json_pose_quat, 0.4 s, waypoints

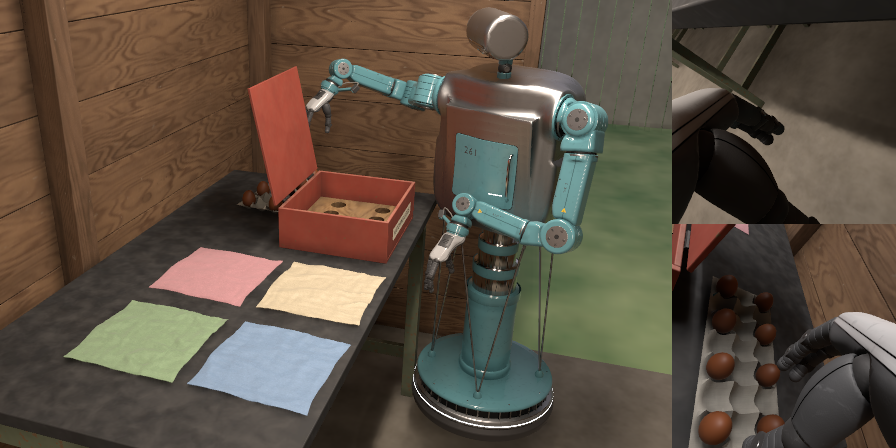R 168 -626 994, 0 0 -100, 98 -21 0, 66, tips 15 7 125, 21 88 126, 4 87 125. L 271 -30 692, -10 0 -99, -99 0 10, 96, tips 15 12 123, 21 -106 124, 4 -106 125. Base. Camera 1791 937 1618, -68 -62 -39, -68 74 1
{"right": {"position": [0.168, -0.626, 0.994], "rotation": [0.000, -0.776, -0.630, 0.000], "gripper": 0.066, "thumb": [0.015, 0.007, 0.125], "index": [0.021, 0.088, 0.126], "middle": [0.004, 0.087, 0.125]}, "left": {"position": [0.271, -0.030, 0.692], "rotation": [0.035, 0.707, -0.706, -0.038], "gripper": 0.096, "thumb": [0.015, 0.012, 0.123], "index": [0.021, -0.106, 0.124], "middle": [0.004, -0.106, 0.125]}, "base": [0.000, 0.000, 0.000]}

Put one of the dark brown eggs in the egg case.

{"right": {"position": [0.175, -0.631, 0.914], "rotation": [0.000, -0.602, -0.799, -0.003], "gripper": 0.063, "thumb": [0.015, 0.008, 0.125], "index": [0.021, 0.086, 0.126]}}
